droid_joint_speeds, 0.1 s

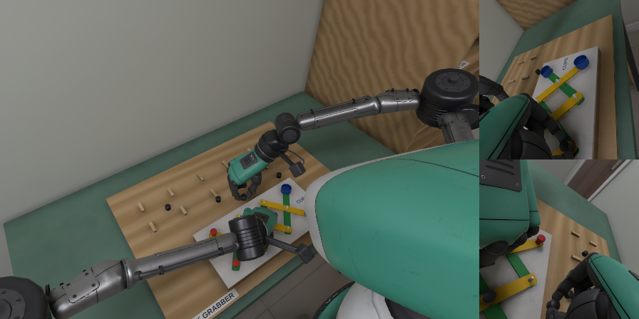R joints 118 51 -116 114 107 -39 -21, 469 -69 872, 1 -1 -100, 29 96 0, 2, tips 15 34 124, 16 58 126, 6 44 65, -10 41 57, -22 41 53. L joints 113 37 -112 137 53 -49 60, 341 -35 855, 0 0 -100, -57 82 0, 8, tips 15 -30 124, 16 -60 126, 6 -46 62, -10 -43 56, -22 -41 51. Torso joints 191. Base. Camera 109 220 1502, 54 -41 -73, -59 -81 2

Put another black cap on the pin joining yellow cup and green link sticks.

[0.22, 0.60, -0.32, 0.69, -1.31, 0.00, 1.62, 1.00, 0.000, 0.000, 0.000, 0.000, 0.000, 0.000, 0.000, 0.000, 0.000, 0.000, 0.000, 0.000, 0.000, 0.000, 0.000, 0.12, 0.08, 0.04, -0.02, 0.24, 0.05, -0.16, 0.81, 0.000, 0.000, 0.000, 0.000, -0.018, 0.000, 0.000, 0.005, 0.012, 0.000, 0.006, 0.026, 0.000, 0.001, 0.011, 0.009, 0.000, 0.000, 0.00]
